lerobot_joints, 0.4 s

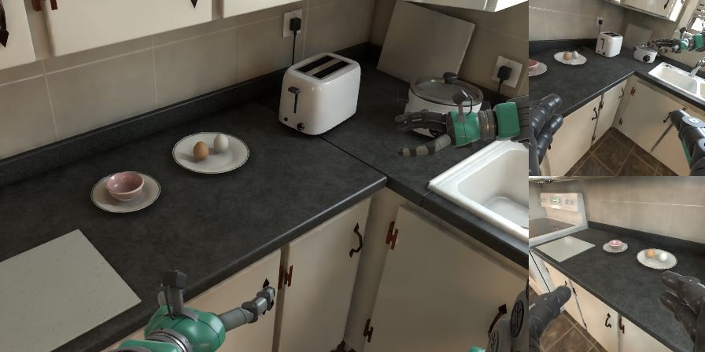R joints 83 2 10 32 55 24 -40, 385 -518 267, 92 24 -31, 26 -96 2, 94, tips 0 -58 146, 12 53 147, -12 53 147. L joints 0 4 27 26 20 23 -2, 519 63 286, 8 -95 -31, -97 -15 19, 115, tips 0 66 147, 12 -66 148, -12 -66 148. Camera 280 512 837, 31 -76 -57, -91 -41 5
{"right_j1.pos": 82.6, "right_j2.pos": 1.7, "right_j3.pos": 9.9, "right_j4.pos": 32.2, "right_j5.pos": 55.2, "right_j6.pos": 23.9, "right_j7.pos": -39.6, "right_grip.pos": 75, "right_thumb_x.pos": 0.0, "right_thumb_y.pos": -57.8, "right_thumb_z.pos": 145.9, "right_index_x.pos": 11.5, "right_index_y.pos": 53.4, "right_index_z.pos": 146.9, "right_middle_x.pos": -11.5, "right_middle_y.pos": 53.4, "right_middle_z.pos": 146.9, "left_j1.pos": 0.4, "left_j2.pos": 3.7, "left_j3.pos": 27.2, "left_j4.pos": 25.9, "left_j5.pos": 20.0, "left_j6.pos": 23.1, "left_j7.pos": -2.1, "left_grip.pos": 92, "left_thumb_x.pos": 0.0, "left_thumb_y.pos": 66.2, "left_thumb_z.pos": 146.8, "left_index_x.pos": 11.5, "left_index_y.pos": -66.3, "left_index_z.pos": 147.6, "left_middle_x.pos": -11.5, "left_middle_y.pos": -66.3, "left_middle_z.pos": 147.6}

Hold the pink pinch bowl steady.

{"right_j1.pos": 66.9, "right_j2.pos": 2.8, "right_j3.pos": 8.7, "right_j4.pos": 30.3, "right_j5.pos": 59.4, "right_j6.pos": 20.0, "right_j7.pos": -36.5, "right_grip.pos": 61, "right_thumb_x.pos": 0.0, "right_thumb_y.pos": -48.1, "right_thumb_z.pos": 146.8, "right_index_x.pos": 11.5, "right_index_y.pos": 41.2, "right_index_z.pos": 146.8, "right_middle_x.pos": -11.5, "right_middle_y.pos": 41.2, "right_middle_z.pos": 146.8, "left_j1.pos": -9.5, "left_j2.pos": 4.4, "left_j3.pos": 29.2, "left_j4.pos": 26.7, "left_j5.pos": 22.9, "left_j6.pos": 15.8, "left_j7.pos": -4.8, "left_grip.pos": 95, "left_thumb_x.pos": 0.0, "left_thumb_y.pos": 68.9, "left_thumb_z.pos": 145.7, "left_index_x.pos": 11.5, "left_index_y.pos": -68.0, "left_index_z.pos": 146.3, "left_middle_x.pos": -11.5, "left_middle_y.pos": -68.0, "left_middle_z.pos": 146.3}
